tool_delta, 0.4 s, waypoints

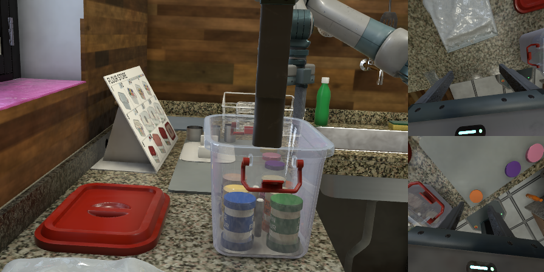R 218 231 1083, 1 100 0, 74 -1 67, 66. L 69 83 444, 0 100 0, 14 0 99, 128. Base. Camera 392, 1 23 97, 100 -4 0

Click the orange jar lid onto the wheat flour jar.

R500501604501500500500 L499500500 B500500500
